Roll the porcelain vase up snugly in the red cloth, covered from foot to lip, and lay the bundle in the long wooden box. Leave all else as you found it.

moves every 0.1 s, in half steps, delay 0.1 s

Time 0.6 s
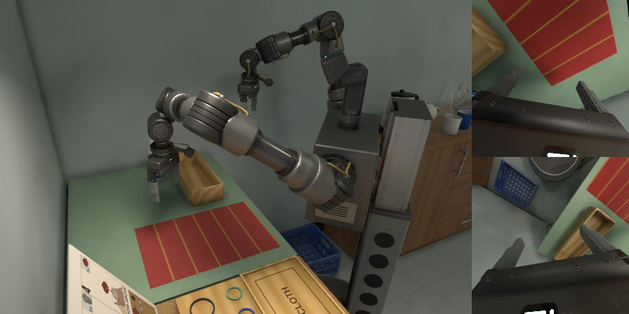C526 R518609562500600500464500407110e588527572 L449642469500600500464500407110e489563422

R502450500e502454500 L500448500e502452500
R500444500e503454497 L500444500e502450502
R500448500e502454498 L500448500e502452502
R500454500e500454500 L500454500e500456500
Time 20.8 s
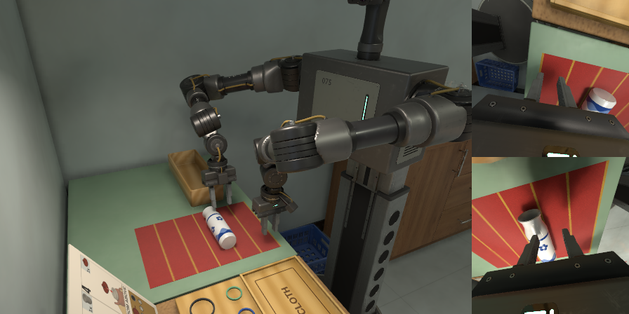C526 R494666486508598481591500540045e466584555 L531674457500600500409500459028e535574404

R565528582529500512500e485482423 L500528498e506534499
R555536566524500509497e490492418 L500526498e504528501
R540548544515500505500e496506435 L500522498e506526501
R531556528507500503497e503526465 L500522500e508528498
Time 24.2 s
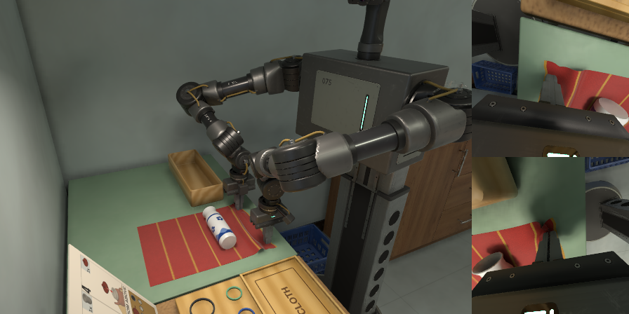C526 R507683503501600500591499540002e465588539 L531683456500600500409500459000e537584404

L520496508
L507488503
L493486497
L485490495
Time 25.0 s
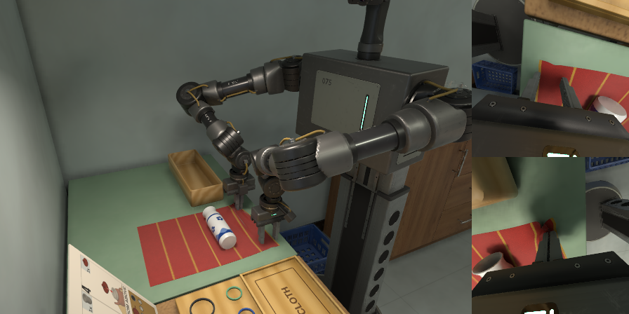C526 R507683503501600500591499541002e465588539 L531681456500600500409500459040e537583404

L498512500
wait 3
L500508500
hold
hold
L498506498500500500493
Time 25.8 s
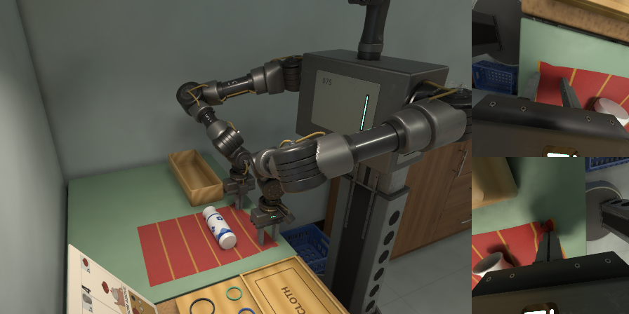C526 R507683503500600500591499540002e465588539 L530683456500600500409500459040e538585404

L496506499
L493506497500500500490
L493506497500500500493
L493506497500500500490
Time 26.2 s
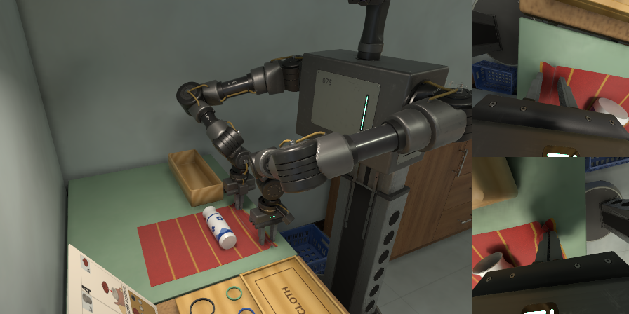C526 R507683503500600500591500540002e465588539 L530683456500600500409500460026e537584404

L493506497
L493506495500500500491
L493506495
L493506495500500500497
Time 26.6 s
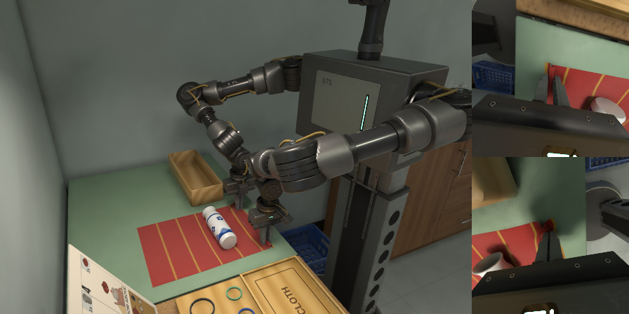C526 R507683503500600500591500540002e465588539 L529683456501600500408501460011e538584404

L493506495
L493506495498500500495
L493506495498500500495
hold
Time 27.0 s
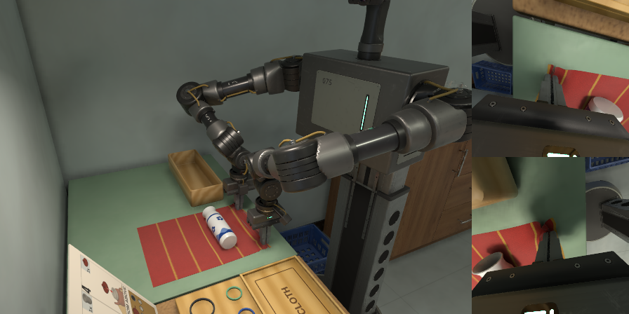C526 R507683503500600500591500540002e465588539 L528683455501600499408500460002e537584403

hold
L498506498
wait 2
R489476496 L491482496500498502500
R480450492500498502500 L484460491
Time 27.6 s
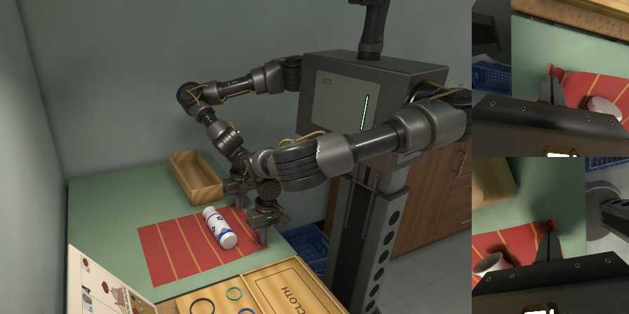C526 R507683503501600500591499540002e465588539 L527683455500600499408500460002e537584404

R464428483 L470440486
R452426478 L461434482502500500500
R436432471 L448438477
R428446469 L439448472
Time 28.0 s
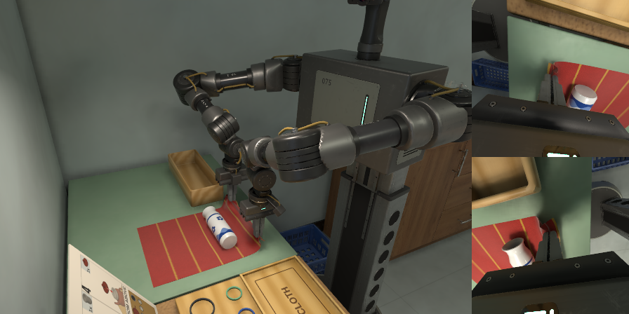C526 R499669499499600500591500541002e462577540 L521671452500600500409500459002e537576401

R421458464e496446509 L432460470
R420470462 L430470468
R420490462 L429486466
R425512465 L432500468
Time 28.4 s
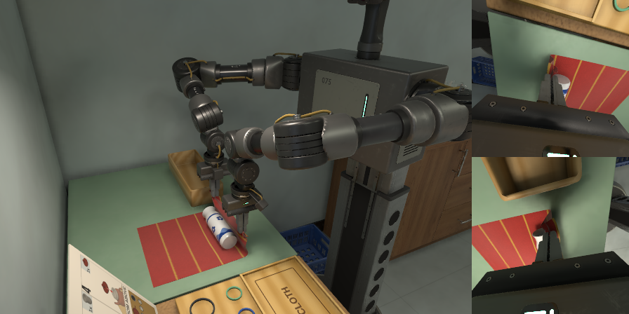C526 R484661492500600500591500541002e461566542 L507664446500600500409500459002e536569399

R436534471 L438518470e496504519
R453548480 L448530477e495516524
R473554488 L462538484e497524523
R487548495498500502520 L477538491500500502520e496524519
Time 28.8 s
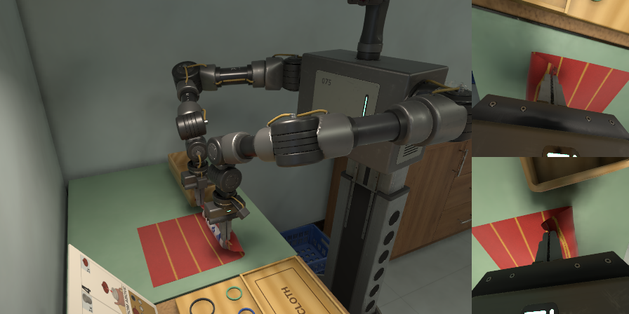C526 R472668487500600501591499541002e461569539 L495667440500600500409501459002e535570403

R493530495 L486526493e499516513
R491512496 L486508493
R488502492500500500500 L486500493
R486496493500500500506 L488496492500500500504
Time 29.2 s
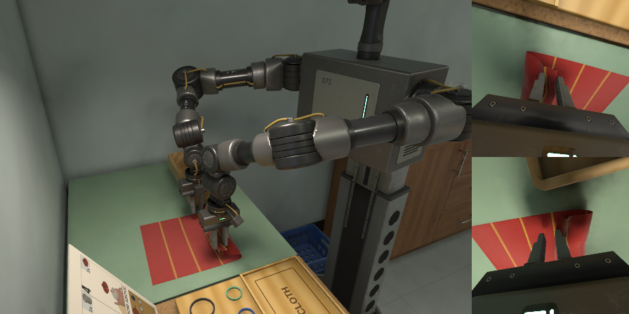C526 R470674486500600500591500541022e462573538 L492672439500600501409500459022e535573406

R486470493 L491478486
R490444492500500500507 L499454476498500500504
R517436484 L517434464
R549444473500500500503 L535426455
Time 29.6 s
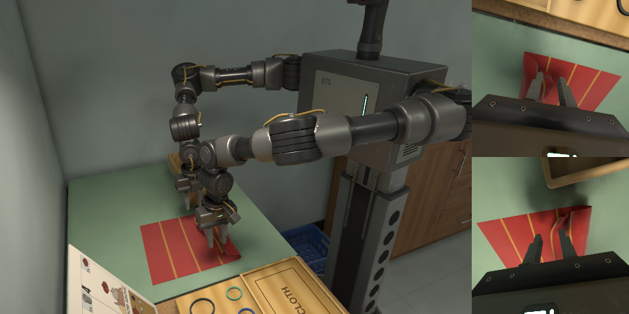C526 R467667485500600500591500541033e461570538 L491666435500600500409500459030e535570405

R582468464e500486451 L560432454
R602492459502500500504e503502428 L578444456
R610508460e506510415 L587452458
R610512460500500500503e512512405 L590452460
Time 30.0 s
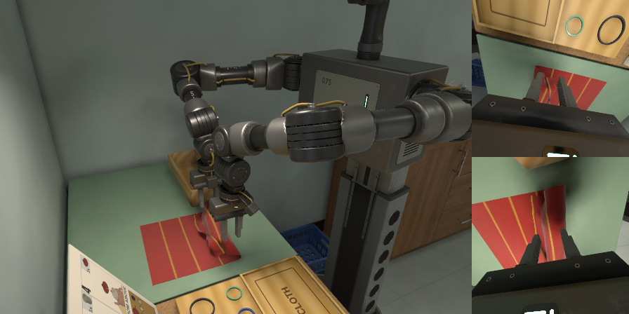C526 R484662477500600500591500541040e461566529 L503653427499600500409499459030e540560388

R599516466e517514408 L590452462e543446433
R586524473e519524420 L588454462e546436439
R554538484 L577460467e541448452
R528546496 L562468474e536468457
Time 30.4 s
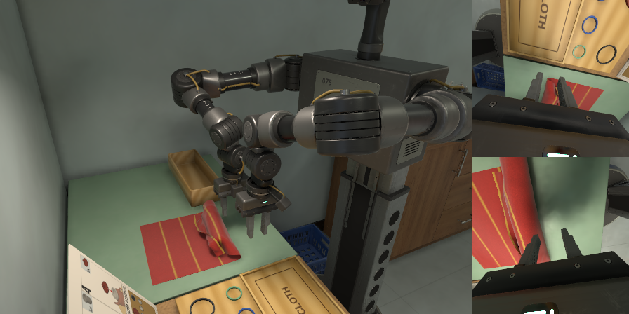C526 R503665471499600500591501541043e464570511 L520644419499600500409499459030e548549374

R509534502 L536482486e521486475
Le508494490
hold
hold
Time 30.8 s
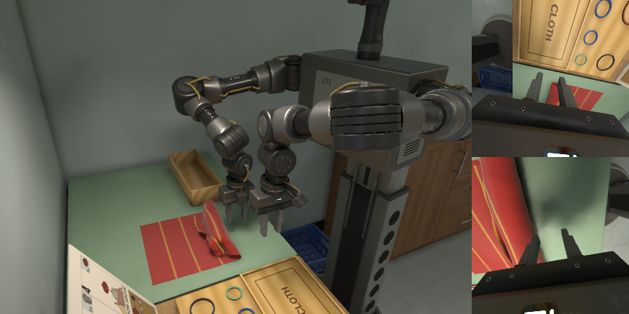C526 R505671471499600500591500541043e466575508 L526640416499600500409499459030e553545368

hold
R491500488500504500500
R480498476500510498500
R463494471
R449488474
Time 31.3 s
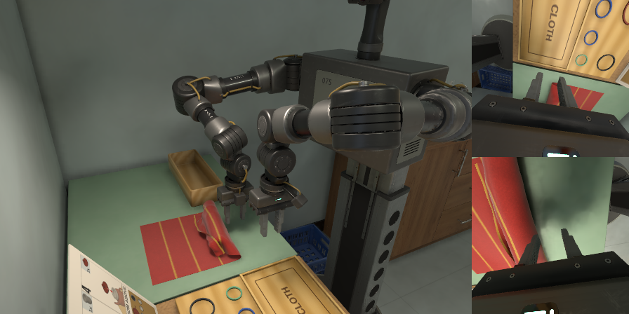C526 R502671468500600500593500538043e466575508 L527640416500600500409500459030e553545369

R442490476
R442494476
R440502476
R440506476
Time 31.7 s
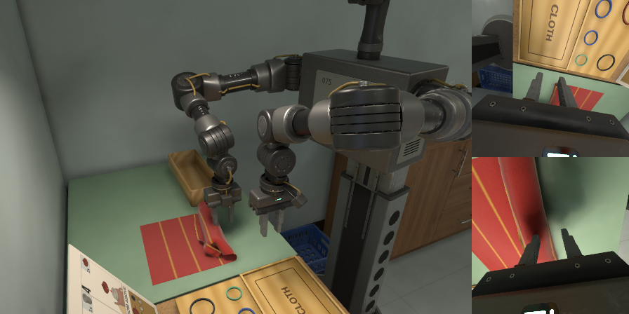C526 R492669464500600500593500537043e465572510 L527640416500600500409500459030e553545369

R440510476e501498496
R440516476e502498491
R442506476
R446492477
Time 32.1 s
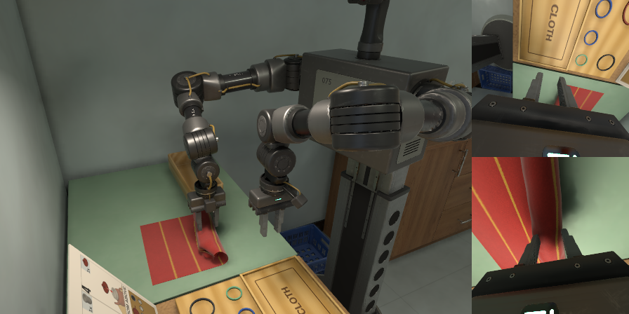C526 R480671459501600500593499537043e465572510 L526640416500600500409500459030e553545369

R446488477500500502497
R446492479
R446498479
R444502477
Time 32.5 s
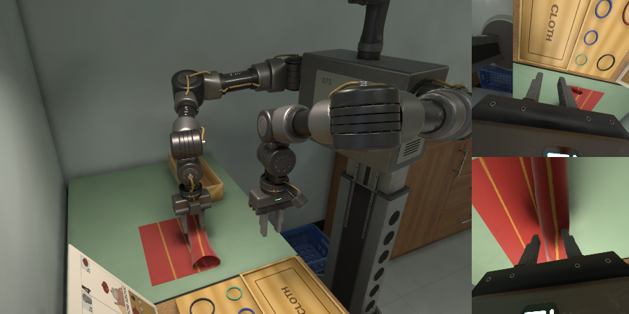C526 R469669454500600501593499537040e465570507 L527640416500600500409500459030e553545369

R444508477
R448506479
R471488488
R500468498
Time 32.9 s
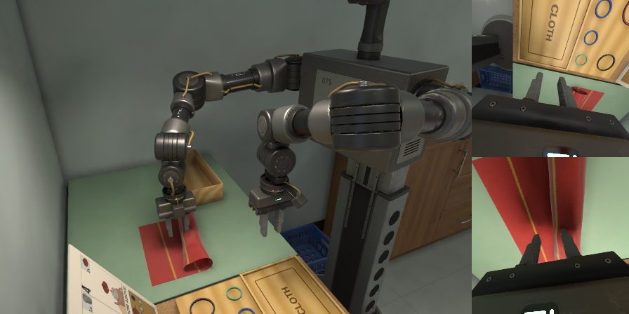C526 R458669450501600501593499537040e467571502 L527640416500600500409500459030e553545369

R538464516497500505500e486472530
R568476530497500507500e486480538
R586492537497500507500e489492535
R585498535497500507500
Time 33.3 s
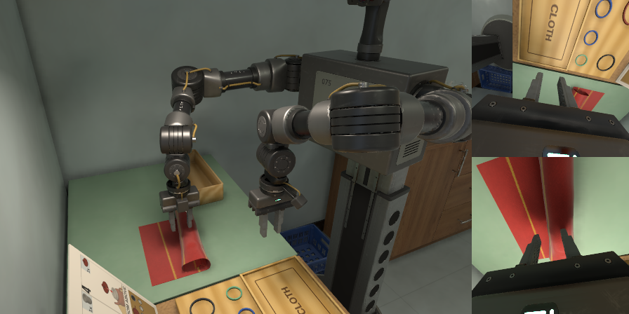C526 R464664452498600500593502537040e465567507 L526640416500600500409500459030e553545368

R574514529497500505500
R556526521 L500502500
R532536514
R516538507500500500500
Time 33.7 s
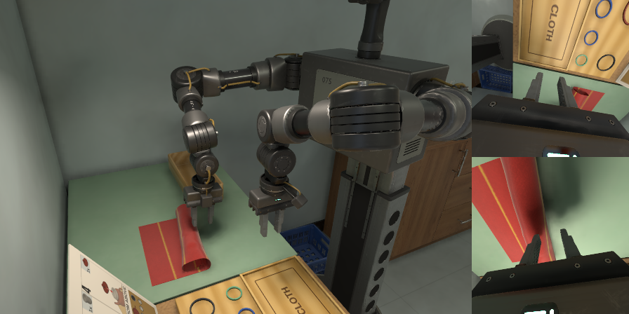C526 R479666458494600497593506537040e464569510 L527640416500600500409500459030e553545369

R505528503
hold
hold
hold
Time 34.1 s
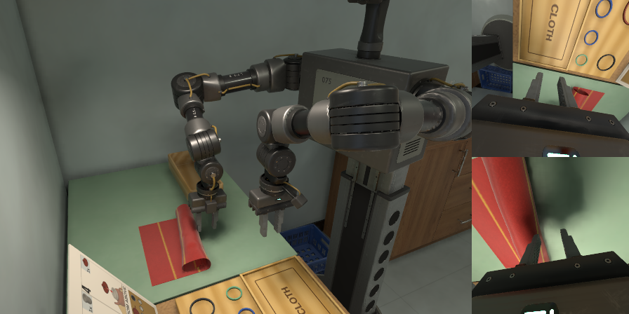C526 R480671459494600497593507537040e465573510 L526640416500600500409500459030e553545369

R477494489500506502503
R454488477500510502500
R441488472
R439494474e502488489
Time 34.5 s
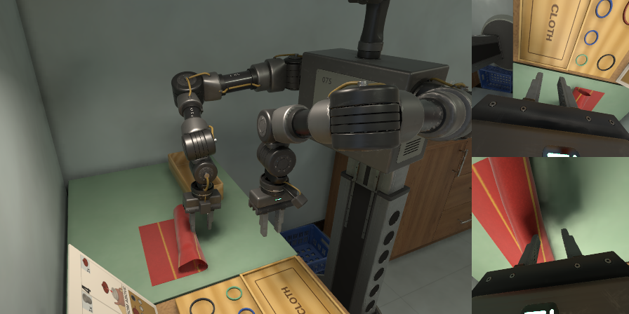C526 R475670456493600498594507533043e465572509 L527640416500600500409500459030e553545369

R438498477e503490485
R436500477
R438508479
R438514479
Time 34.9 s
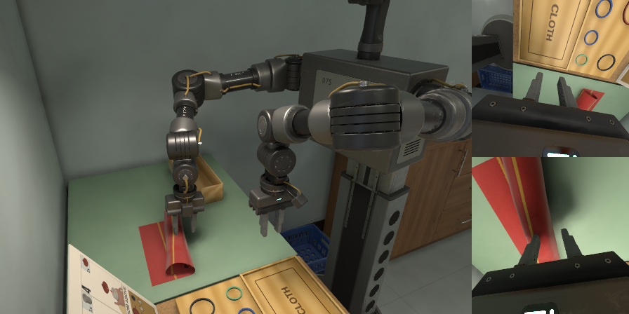C526 R462669452493600498594507533043e466570506 L527640416500600500409500459030e553545369

R440508478500500500500
R440500478
R440492478
R440488480
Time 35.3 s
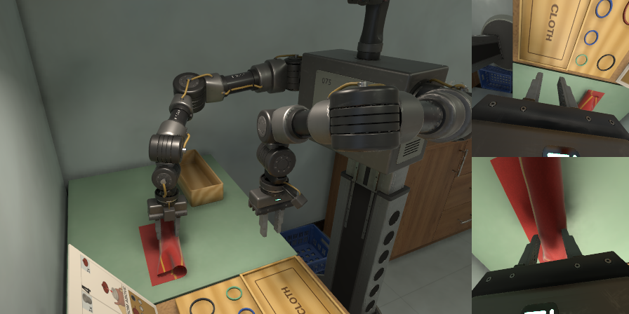C526 R450670447493600498594507533043e467571501 L526641416500600500409500459030e553545369

R442492480
R440498480
R442506478
R445506481
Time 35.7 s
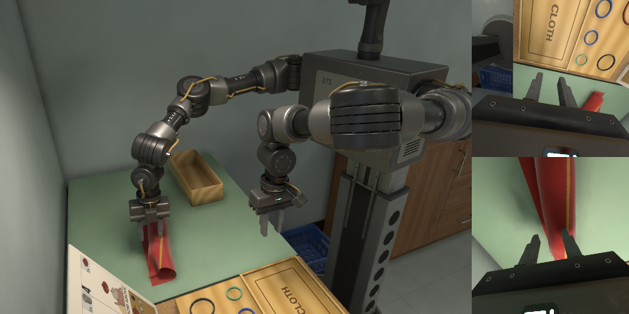C526 R436668443494600498594507533043e473573490 L527640416500600500409500459030e553545369

R471484488
R502464502
R541464518497500507500
R570478532496500509500
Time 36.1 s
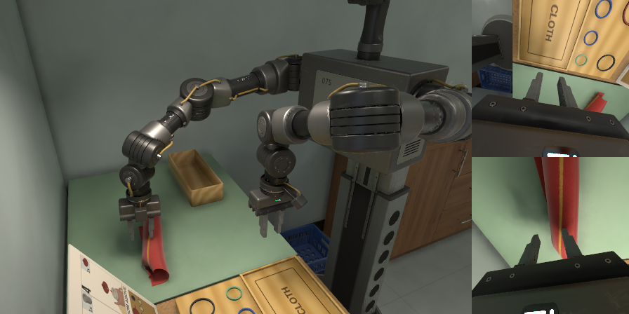C526 R434664442493600498594507533043e474572488 L526641416500600500409500459030e553545369

R590492538494500511500
R596496536494500511500
R583514531498500509500
R556534521499500504500
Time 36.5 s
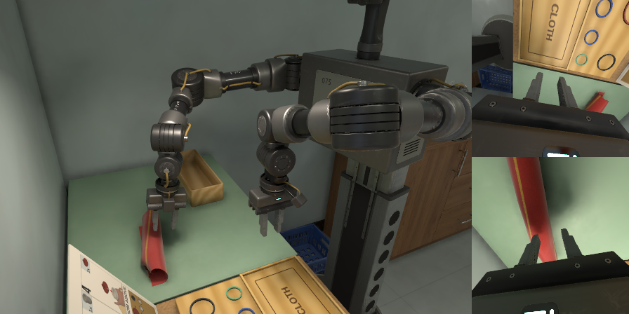C526 R453663450484599494593517533043e465569508 L527640417500600500409500459030e553545369

R529550512
R514554507500500500500
R505540503
R504520501
